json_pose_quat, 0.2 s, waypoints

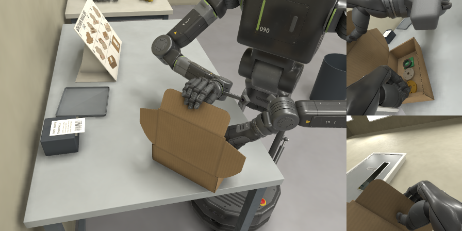R 520 -56 1067, 97 3 -22, 22 1 97, 16, tips 15 28 124, 21 64 125, 4 55 126, -13 60 122, -28 72 110. L 444 51 892, 2 0 -100, -36 93 -1, 0, tips 15 -47 122, 22 -52 126, 5 -48 124, -12 -51 121, -27 -53 109. Base. Camera 1062 210 1551, -64 -40 -65, -56 83 4
{"right": {"position": [0.520, -0.056, 1.067], "rotation": [0.435, 0.545, 0.561, 0.446], "gripper": 0.016, "thumb": [0.015, 0.028, 0.124], "index": [0.021, 0.064, 0.125], "middle": [0.004, 0.055, 0.126], "ring": [-0.013, 0.060, 0.122], "little": [-0.028, 0.072, 0.110]}, "left": {"position": [0.444, 0.051, 0.892], "rotation": [0.007, -0.184, 0.983, -0.003], "gripper": 0.000, "thumb": [0.015, -0.047, 0.122], "index": [0.022, -0.052, 0.126], "middle": [0.005, -0.048, 0.124], "ring": [-0.012, -0.051, 0.121], "little": [-0.027, -0.053, 0.109]}, "base": [0.000, 0.000, 0.000]}

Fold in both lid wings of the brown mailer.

{"right": {"position": [0.512, -0.058, 1.040], "rotation": [0.439, 0.542, 0.555, 0.453], "gripper": 0.000, "thumb": [0.018, 0.055, 0.114], "index": [0.020, 0.049, 0.120], "middle": [0.005, 0.047, 0.121], "ring": [-0.012, 0.054, 0.121], "little": [-0.027, 0.069, 0.110]}, "left": {"position": [0.444, 0.053, 0.887], "rotation": [-0.001, -0.188, 0.982, -0.001], "thumb": [0.019, -0.073, 0.108], "index": [0.019, -0.033, 0.117], "middle": [0.005, -0.041, 0.121], "ring": [-0.012, -0.052, 0.121]}}
